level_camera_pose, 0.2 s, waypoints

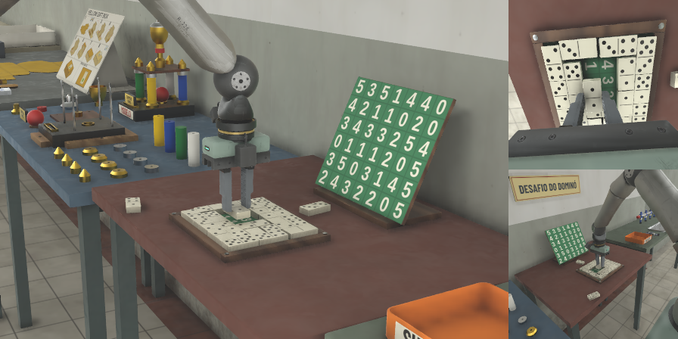R -31 425 1252, 0 100 0, 87 0 49, 27. Base. Camera 475, 0 28 96, 100 0 0
R492606563500600500587500549027 B500500500

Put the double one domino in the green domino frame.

R492610563500600500588500548000
